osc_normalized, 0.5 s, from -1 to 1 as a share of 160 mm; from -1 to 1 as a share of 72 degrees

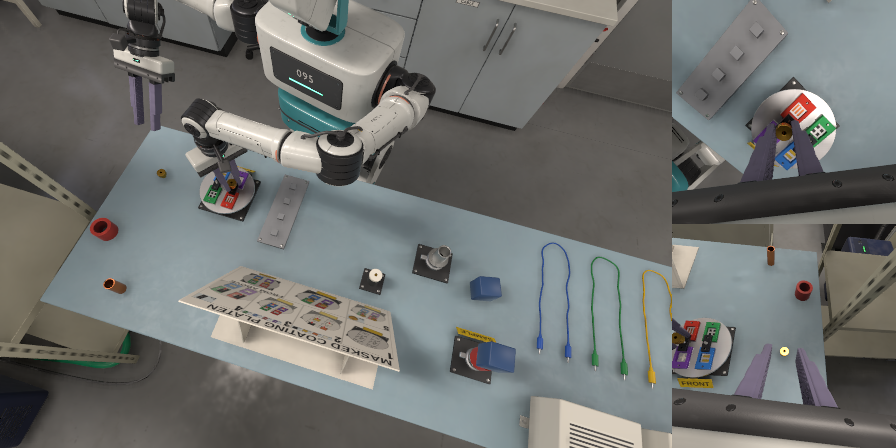R 412 -317 190, 57 10 -82, 18 -98 0, 38. L 402 -82 89, 0 0 -100, 93 -36 0, 24. Base. Camera 676 383 910, -36 -18 -92, -53 85 4

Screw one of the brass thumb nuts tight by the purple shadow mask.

[0.000, 0.000, 0.000, 0.000, 0.000, 0.000, 0.41, 0.000, -0.001, -0.027, -0.001, -0.002, -0.082, 1.00, 0.000, 0.000, 0.000]
